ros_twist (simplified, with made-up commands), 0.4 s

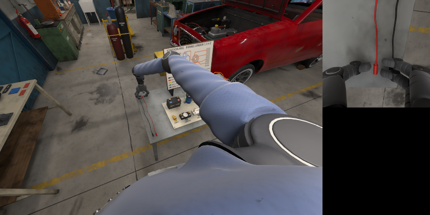R 981 -205 825, 0 5 -100, 7 100 5, 22, tips 0 -24 159, 15 22 160, -15 21 159. Base. Camera 128 -37 1721, 55 -26 -79, -43 -90 0

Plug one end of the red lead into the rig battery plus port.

twist: {linear: {x: -0.003, y: 0.000, z: -0.008}, angular: {x: 0.00, y: 0.00, z: 0.00}}
gripper: {position: 0.023}
thumb: {thumb_x: 0.000, thumb_y: 0.000, thumb_z: 0.000}
index: {index_x: 0.000, index_y: 0.000, index_z: 0.000}
middle: {middle_x: 0.000, middle_y: 0.000, middle_z: 0.000}
cmd_vel: {linear: {x: 0.000, y: 0.000}, angular: {z: 0.000}}
